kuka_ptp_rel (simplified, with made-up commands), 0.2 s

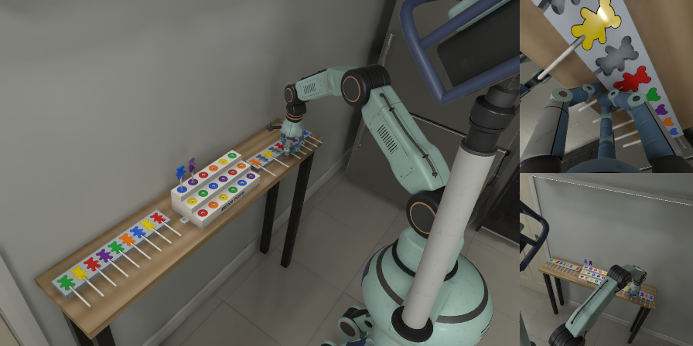R joints 22 51 70 3 53 43, 567 -238 17, 0 0 -100, 38 -92 0, 12, tips 0 -18 147, -6 -3 134, -15 9 147. Torso joints 291. Base. Camera -58 828 908, 44 -63 -64, -77 -63 9

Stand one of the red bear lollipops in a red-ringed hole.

GRIP(0.0)
SET_thumb({thumb_x 0.0, thumb_y 12.5, thumb_z -2.0})
SET_middle({middle_x 8.0, middle_y -5.4, middle_z -1.5})
